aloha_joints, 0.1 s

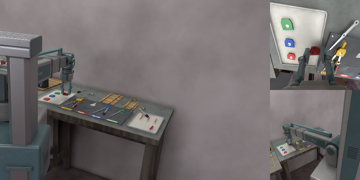R joints 11 87 101 101 0 -87 -1, 699 -127 56, 0 0 -100, -18 -98 0, 33. Torso joints 606. Base. Camera -797 -334 607, 94 -16 -31, -12 -98 13
[0.194, 1.521, 0.101, 0.101, 0.000, -1.519, -0.014, 0.34, 0.606, 0.000, 0.000, 0.000]

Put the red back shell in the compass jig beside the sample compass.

[0.296, 1.532, 0.095, 0.095, 0.000, -1.529, -0.024, 0.30, 0.606, 0.000, 0.000, 0.000]
